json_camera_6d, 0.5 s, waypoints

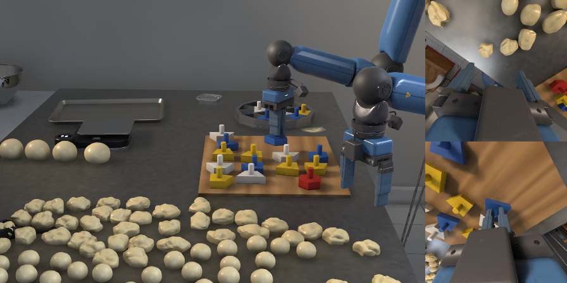R 186 -33 1804, 0 94 33, 61 -26 75, 14. L 312 102 1295, 0 94 33, -47 -29 83, 94. Base. Camera 644, 0 -94 -33
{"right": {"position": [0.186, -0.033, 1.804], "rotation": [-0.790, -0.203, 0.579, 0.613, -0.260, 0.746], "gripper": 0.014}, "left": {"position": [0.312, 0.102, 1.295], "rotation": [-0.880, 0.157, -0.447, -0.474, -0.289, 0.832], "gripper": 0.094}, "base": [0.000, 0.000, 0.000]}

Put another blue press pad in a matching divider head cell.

{"right": {"position": [0.176, -0.088, 1.870], "rotation": [-0.795, -0.195, 0.574, 0.606, -0.254, 0.754], "gripper": 0.007}, "left": {"position": [0.312, 0.102, 1.295], "rotation": [-0.880, 0.157, -0.448, -0.474, -0.289, 0.832], "gripper": 0.094}, "base": [0.000, 0.000, 0.000]}
